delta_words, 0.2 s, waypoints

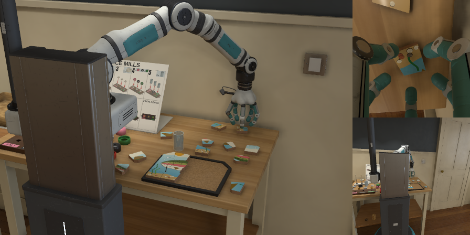R 278 734 1654, 0 100 0, 99 0 13, 60, tips 0 -39 146, 36 -12 146, 22 31 146, -22 30 147, -36 -12 147. Base. Camera 781, 0 40 92, 100 1 0

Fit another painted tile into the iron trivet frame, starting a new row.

R down 5 tipaway 0 close 4t500503500i498502500m498497500r502497500l503501500 B500500500
